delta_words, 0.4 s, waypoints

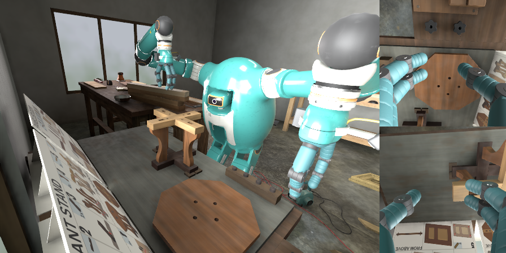R -106 138 849, 0 100 0, 66 0 -75, 57, tips 0 -38 146, 12 37 146, -12 36 147. L 216 210 280, -1 100 0, -75 -1 -66, 39, tips 0 28 145, 12 -28 147, -12 -28 146. Base. Camera 1248, 2 36 93, 100 -5 0

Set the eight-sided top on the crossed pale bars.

R near 1 tipaway 0 open 1t500500500i500500500m500500500 L right 1 up 1 tipaway 0 close 1t500500499i500500500m500500500 B499557500
